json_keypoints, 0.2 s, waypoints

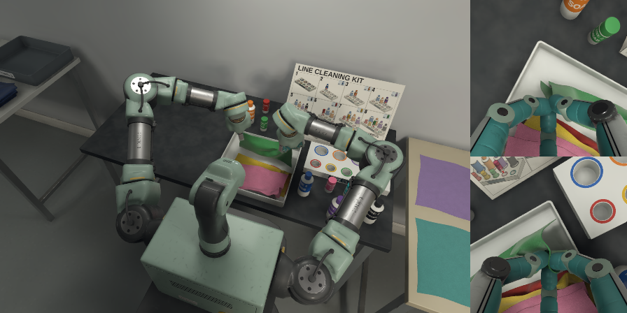R 558 -77 126, 42 -7 -90, -80 -51 -33, 1, tips 0 -8 145, 5 5 144, -9 6 144. L 563 125 127, 42 5 -90, 77 -54 33, 0, tips 0 8 144, 2 -3 143, -9 -5 144. Base. Camera -223 -133 946, 61 22 -76, 34 -94 0
{"right": {"points": [507.7, -68.4, 234.7, 566.8, -71.7, 129.8, 549.8, -82.6, 122.7], "thumb": [0.0, -7.8, 144.9], "index": [5.0, 5.0, 144.0], "middle": [-9.5, 6.2, 143.6]}, "left": {"points": [512.2, 118.5, 235.3, 570.9, 119.3, 130.1, 555.4, 130.1, 123.5], "thumb": [0.0, 7.8, 144.3], "index": [2.0, -3.1, 142.6], "middle": [-8.9, -5.5, 143.6]}, "base": [0.0, 0.0, 0.000]}

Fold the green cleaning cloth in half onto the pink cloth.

{"right": {"points": [472.2, -67.9, 226.1, 527.6, -71.5, 119.3, 511.5, -81.6, 113.1], "thumb": [0.0, 3.7, 138.8], "index": [-8.8, -5.1, 134.0], "middle": [3.3, -1.8, 135.5]}, "left": {"points": [476.7, 118.9, 226.2, 532.3, 120.3, 119.4, 516.5, 131.1, 113.2], "thumb": [0.0, -3.0, 138.2], "index": [-8.6, 4.6, 134.4], "middle": [3.7, 2.0, 135.4]}, "base": [-0.1, -0.5, 0.000]}
